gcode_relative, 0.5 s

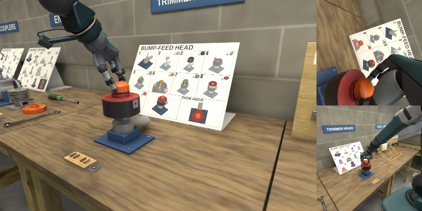R 517 151 164, 24 -25 -94, 72 69 0, 27, tips 14 17 124, 15 75 125, 6 45 63. Base. Camera 324 -363 263, 50 82 -29, 85 -53 -2

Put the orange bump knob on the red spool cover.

G91 G1 X0.9 Y-0.8 Z-0.6 A9.1 B8.0 C-15.6 S12.0
